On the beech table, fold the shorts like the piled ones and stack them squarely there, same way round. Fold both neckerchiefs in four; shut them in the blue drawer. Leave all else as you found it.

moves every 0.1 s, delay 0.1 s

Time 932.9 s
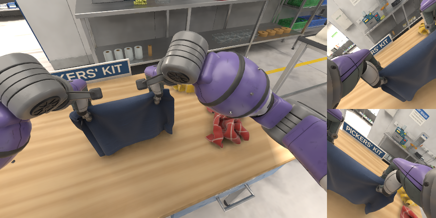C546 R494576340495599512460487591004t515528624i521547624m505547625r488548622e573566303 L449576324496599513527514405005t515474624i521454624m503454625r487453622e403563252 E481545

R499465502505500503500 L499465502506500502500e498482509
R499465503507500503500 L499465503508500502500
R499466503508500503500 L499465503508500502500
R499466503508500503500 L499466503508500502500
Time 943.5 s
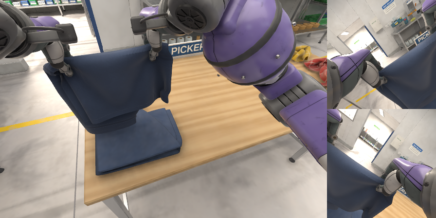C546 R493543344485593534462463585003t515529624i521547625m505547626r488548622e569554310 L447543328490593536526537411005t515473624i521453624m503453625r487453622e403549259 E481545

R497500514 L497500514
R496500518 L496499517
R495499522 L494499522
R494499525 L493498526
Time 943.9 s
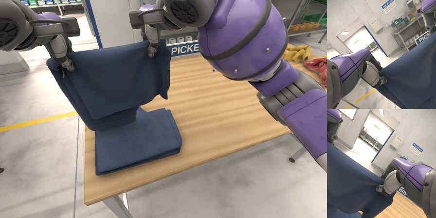C546 R491543351485593534462463585003t515529624i521547625m505547626r488548622e568553311 L446543334490593536526537411005t515473624i521453624m503453625r487453622e404549260 E481545

R494499527 L493499527500501500500
R494499527501501500500 L494499528
R494499527 L493499528
R494499527 L493499528
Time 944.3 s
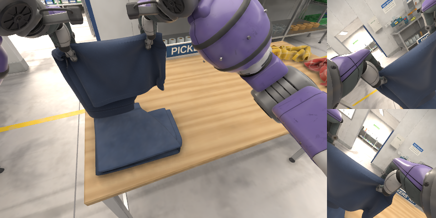C546 R489543362485593534463463585003t515529624i521547625m505547626r488548622e565552312 L443543346490593535525536410005t515473624i521453624m503453625r487453622e406548263 E481545

R494499527 L493498527e506494507
R494499527 L494498527501501500500e506493507
R494499527 L493499527e508494508
R493499527500501500500 L493499528e510494509
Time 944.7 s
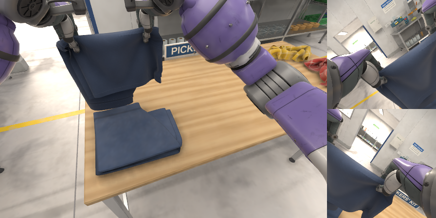C546 R486543373485593534463463585003t515529624i521547625m505547626r488548622e560551313 L440543357490593535524537410005t515473624i521453624m503453625r487453622e410545267 E481545

R493499527 L493499528e511493509
R493499527 L494499528
R494498527 L494498528
R495499525 L494499526
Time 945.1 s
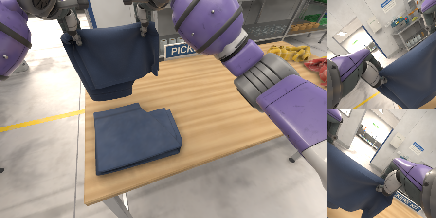C546 R483543385486593534464464586003t515529624i521547625m505547626r488548622e554547315 L438543369491593535524537410005t515473624i521453624m503453625r487453622e415542271 E481545

R495499523501501501500 L494498524501501500500
R495500519 L495499520
R496499515 L496498515
R498499511 L498498511
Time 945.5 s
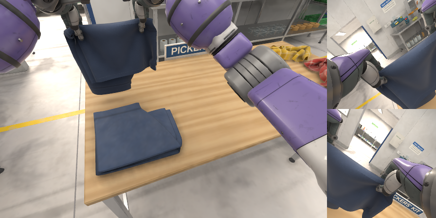C546 R481543394486593534465463586003t515529624i521547625m505547626r488548622e548544315 L435543379491593535523537410005t515473624i521453624m503453625r487453622e421539275 E481545

R499499505 L499499506
hold
hold
L500499499501500500500
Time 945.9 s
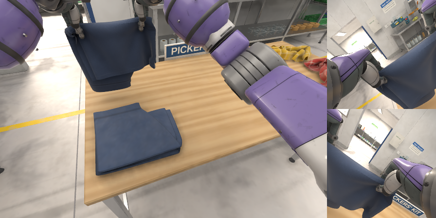C546 R480543396486593535465463586003t515529624i521547625m505547626r488548622e546543316 L435543381491593536523537410005t515473624i521453624m503453625r487453622e423537276 E481545

hold
hold
hold
hold
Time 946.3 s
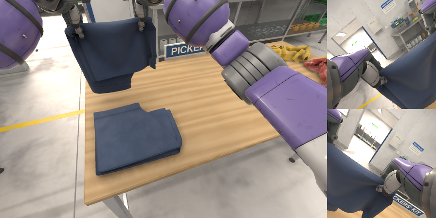C546 R480543396486593535465462586003t515529624i521547625m505547626r488548622e547543316 L435543381491593536523538410005t515473624i521453624m503453625r487453622e423538276 E481545

hold
hold
hold
hold
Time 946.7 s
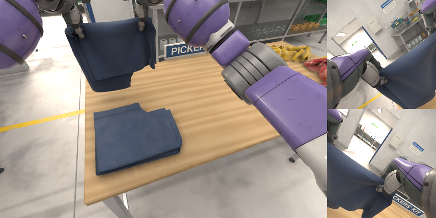C546 R480543396486593535465462586003t515529624i521547625m505547626r488548622e547543316 L435543381491593536523538410005t515473624i521453624m503453625r487453622e423538276 E481545

R500502499 L500502499
R501504498 L501504498
R501507497 L501507497
R501509496501500500500 L501509496501500500500
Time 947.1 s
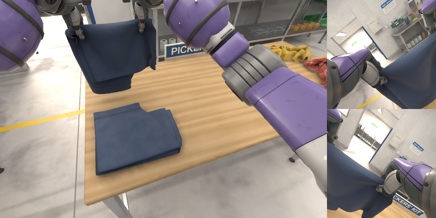C546 R481544396486593535465462586003t515529624i521547625m505547626r488548622e547543315 L435544381491593536523538410005t515473624i521453624m503453625r487453622e422538276 E481545

R502512495 L502511495
R502513494501500501500e511510498 L502513494501500501500
R503515492501500501500 L502515492502500501500
R503516491 L503516491
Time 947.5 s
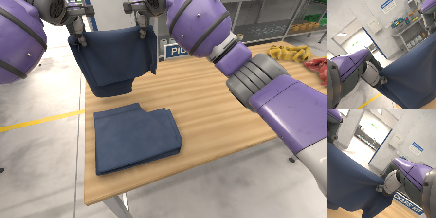C546 R481549394485592536465461585003t515529624i521547625m505547626r488548622e550547315 L436549378490592538523539411005t515473624i521453624m503453625r487453622e420543274 E481545

R503515490501500500500 L503515490501500500500e491512492
R504515490502500501500 L503516489501500500500e491512491
R504516489502500501500 L504515488502500500500e491514490
R504514488502500501500 L504514488502500500500e492514490
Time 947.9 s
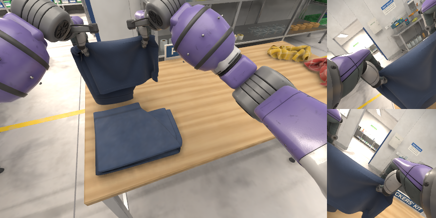C546 R483556390484591538465459584003t515529624i521547625m505547626r488548622e555553313 L437556374490591540523541412005t515473624i521453625m503453625r487453622e417549271 E481545

R504514487502500501500 L504514487502500501500
R505514486502500501500 L504514487502500501500
R505513486502500501500 L505514486502500500500
R505513486 L505513486502500500500
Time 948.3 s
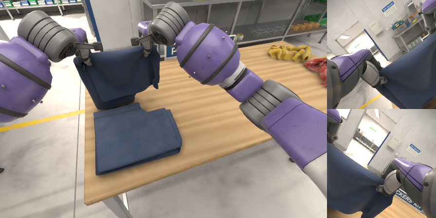C546 R485561384483590541466455583003t515529624i521548625m505547626r488548622e560560310 L439561369489590543522544413005t515473624i521453625m503453625r487453622e414555266 E481545

R505513486502500500500 L505512486503500501500
R505514485502500501500 L504513485
R505513485502500501500 L505513485502500500500
R505512485502500501500 L505513485502500500500
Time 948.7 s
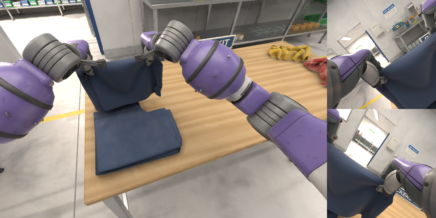C546 R487567378482588544467453581003t515529624i521548625m505547626r488548622e566565306 L441567363488588546522547415005t515473624i521453625m503453625r487453622e411560262 E481545

R505512485502500501500 L505512485502500501500
R505512485502500501500 L505512485503500501500
R505512485503500501500 L505513485503500501500e495510487
R505513485503500501500 L505513485503500501500e495509487
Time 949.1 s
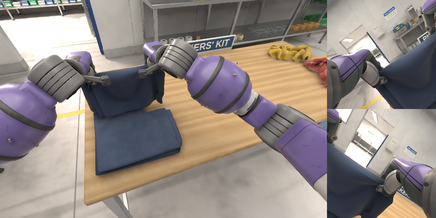C546 R489572372481586547467449580003t515529624i521548625m505547626r488548622e570570302 L443572357487586549521551417005t515473624i521453625m503453625r487453622e409566257 E481545

R505512485503500501500 L505512485503500501500
R505513485503500501500 L505513485503500500500
R505511486503500501500 L504511486504500500500
R504510488503500501500e511506491 L504509487503500501500
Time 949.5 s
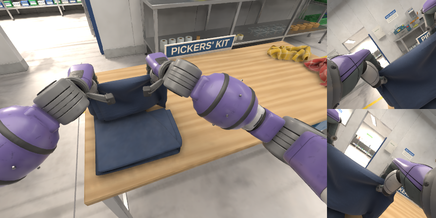C546 R491577366479584551468445577003t515529624i521548625m505547626r488548622e575575297 L445577351487584553521555419005t515473624i521453625m503453625r487453622e408571251 E481545

R503508490503500501500 L503508489503500501500
R503506491 L503506491
R502505493501500501500 L502505493502500500500
R502504495 L502504495
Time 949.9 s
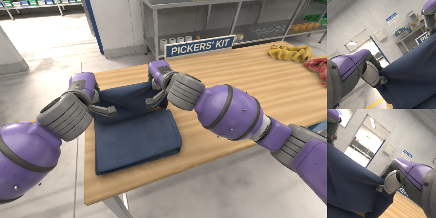C546 R492580362478582554469442575003t515529624i521548625m505547626r488548622e579577293 L447580346486581556520558421005t515473624i521453625m503453625r487453622e407574247 E481545

R501503497
L500500499
Lm503512493
R500500500
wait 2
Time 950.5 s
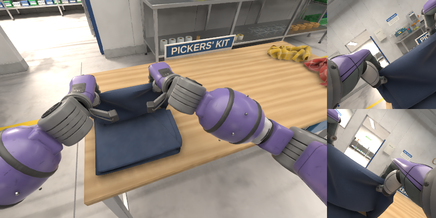C546 R492581361478581554469442575003t515529624i521548625m505547626r488548622e580578292 L447581345486581557520559422005t515472624i521453625m503453626r487452622e407575246 E481545

hold
R500500500501500500500
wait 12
R501501498 L501501498501500501500
R502503496 L501503496
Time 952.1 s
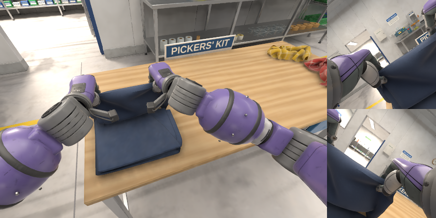C546 R492581361478581555469441575003t515529624i521548625m505547626r488548622e580578292 L447581345486581557520559422005t515472624i521453625m503453626r487452622e407575246 E481545

R503504493501500501500 L502505493502500500500
R503505491502500501500 L503505491502500500500
R503507489503500501500 L504507489503500501500e498504492
R504509488503500501500 L504508488503500501500
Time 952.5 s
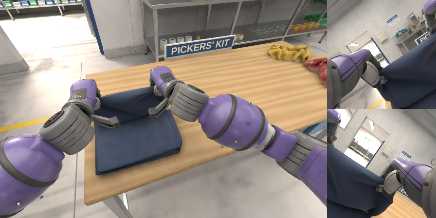C546 R494583358477580556470439574003t515529624i521548625m505547626r488548622e581579290 L448583342485579559520561423005t515472624i521453625m503453626r487452622e407577243 E481545

R505510487503500501500 L504509486503500501500
R505509485503500501500 L505510485503500501500
R505510485504500502500 L505511485504500501500
R505510485504500502500 L505510485504500501500
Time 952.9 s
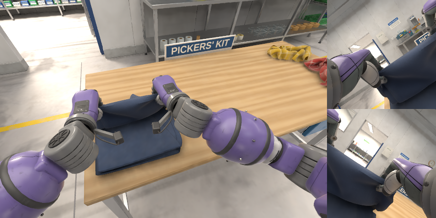C546 R495587352475576560471436571003t515529624i521548625m505548626r488548622e585582284 L450587337484576562519565426005t515472624i521453625m503453626r487452622e407580239 E481545

R505511485503500501500 L505510485504500501500
R505510485503500501500e509504486 L505510485504500501500
R505511485504500502500e509504485 L505511485504500501500
R505511485504500502500 L505511485504500501500
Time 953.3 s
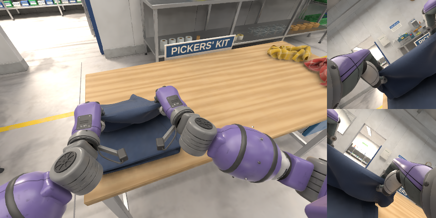C546 R497591346474573563472431567003t515530624i521548625m505548626r488548622e588585278 L452591330483572567518569430005t515472624i521453625m503453626r487452622e407584232 E481545

R505511485503500501500 L505511485504500501500
R505510485503500501500 L505511485504500501500e501505488
R505510485504500502500 L505510485504500501500e501504488
R505511485504500502500 L505510485504500500500e502505487
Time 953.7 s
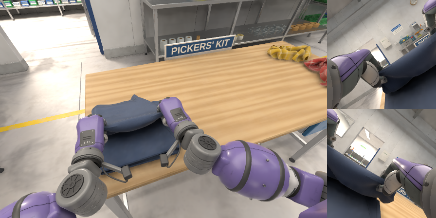C546 R499595339472569567474427563003t515530624i521548625m505548626r488548622e592587271 L454595324482568571517573434005t515472624i521452625m503453626r487452622e408587226 E481545

R505511485504500501500 L505510485504500500500e503506486
R505510484503500501500 L505510484504500501500e502505487
R505509484504500502500 L505509484504500502500
R505508484504500502500 L505508484504500501500
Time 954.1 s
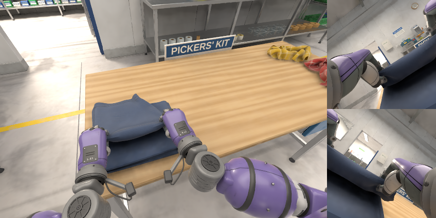C546 R502599333471564571475423559003t515530624i521548625m505548626r488548622e594589263 L456600318481564575516577438005t515472624i521452625m503453626r487452622e409589221 E481545

R505508485504500501500 L505508485504500501500
R505507486503500501500 L505507486503500501500
R505506488503500501500 L504506487503500501500
R504504490503500501500 L504504489503500501500
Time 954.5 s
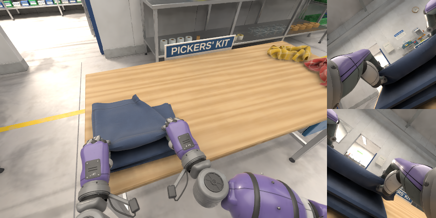C546 R504602327469560574477420555003t515530624i521548625m505548626r488548622e596590256 L458602312480560578515580442005t515472624i521452625m503452626r487452622e410591216 E481545

R503504492502500501500 L503504492
R502503494 L502503494501500500500
L501501497501500500500
R500500499 L500500499
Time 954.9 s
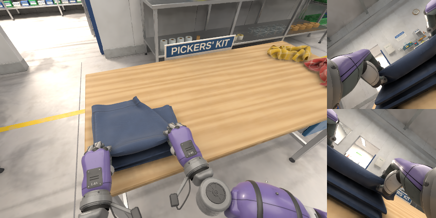C546 R505604324468558575478418553003t515530624i521548625m505548626r488548622e598590253 L459604309480558579514582444005t515472624i521452625m503452626r487452622e410592213 E481545

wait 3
Rt504536484i497481490m500491494r499502500 Lt504465485i497519490m502509494r500498500
Rt502517494i499500498m499508499r499511501 Lt502483495i500497500m501492499r500489501
Rt500493500i500522502m499525501r499527501 Lt500506500i500477501m500475500r499473501
Rt500483501i500525501m500525500r499528500 Lt499515501i500472500m499476500r500476499
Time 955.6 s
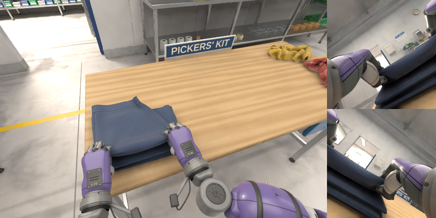C546 R505604324469558575478418553004t515531624i521550625m504551626r487551622e598590253 L459604309480557579514582444006t516470623i522450626m505449626r487448623e411592213 E481545

Rt500478501i500527499m500519499r501519499 Lt499520501i499475498m500481498r501484499
Ri500515498m500511498r501509498 Li499486499m500489499r501491498
Rt500496500i500506499m500506499 Lt500504500i499496500
Rt500501500m500503500 Lt500499500
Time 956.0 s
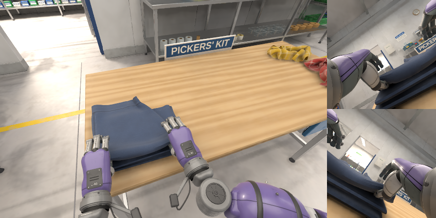C546 R505604324469558575478418553050t515513624i521579625m504577625r487578622e598590253 L459604309480557579514582445050t515487624i521420625m504423625r487424622e410592213 E481545

hold
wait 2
R501499500
hold
hold
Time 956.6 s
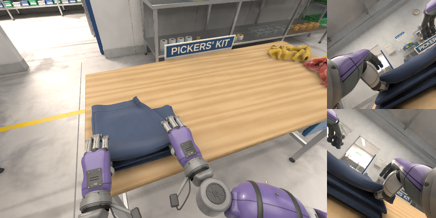C546 R505604324468558575478418553051t515513624i521580625m504580625r487580621e598590253 L459604309480557579514582445051t515486624i520420626m504420625r487420621e411592213 E481545

L501499500
hold
hold
R500499499
hold
